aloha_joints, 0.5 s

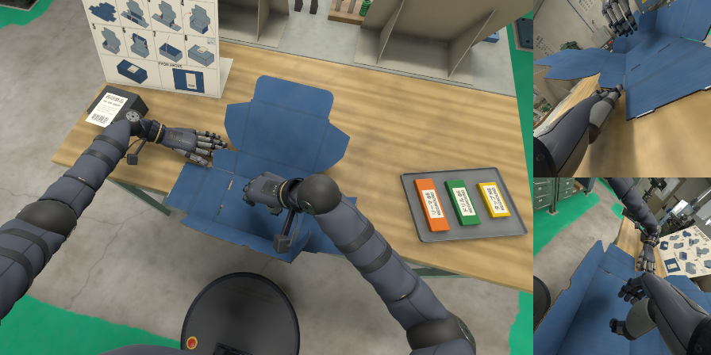R joints 33 26 -53 111 55 -72 -17, 416 1 929, 0 0 -100, 22 98 0, 41, tips 15 19 124, 21 75 125, 4 75 125, -12 76 122, -28 78 109. L joints 30 31 -23 54 92 -76 -94, 545 259 813, 5 -26 -96, -19 95 -26, 29, tips 56 -104 74, 26 -142 99, 4 -154 99, -17 -145 97, -40 -122 86. Torso joints 789. Base. Camera 254 -60 1527, 37 11 -92, 28 -96 -1
[0.532, 0.542, -0.406, 0.934, 1.611, -1.321, -1.637, 0.30, 0.056, -0.104, 0.074, 0.026, -0.142, 0.099, 0.004, -0.154, 0.099, -0.017, -0.145, 0.097, -0.040, -0.122, 0.086, 0.582, 0.460, -0.919, 1.939, 0.961, -1.262, -0.302, 0.43, 0.015, 0.019, 0.124, 0.021, 0.075, 0.125, 0.004, 0.075, 0.125, -0.012, 0.076, 0.122, -0.028, 0.078, 0.109, 0.789, 0.000, 0.000, 0.000]

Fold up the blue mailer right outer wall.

[0.534, 0.542, -0.407, 0.934, 1.610, -1.321, -1.637, 0.30, 0.056, -0.104, 0.074, 0.027, -0.144, 0.096, 0.004, -0.153, 0.102, -0.017, -0.145, 0.098, -0.040, -0.122, 0.086, 0.506, 0.455, -0.959, 1.826, 0.918, -1.128, -0.399, 0.43, 0.015, 0.019, 0.124, 0.021, 0.074, 0.125, 0.004, 0.076, 0.125, -0.012, 0.076, 0.122, -0.028, 0.078, 0.110, 0.789, 0.000, 0.000, 0.000]
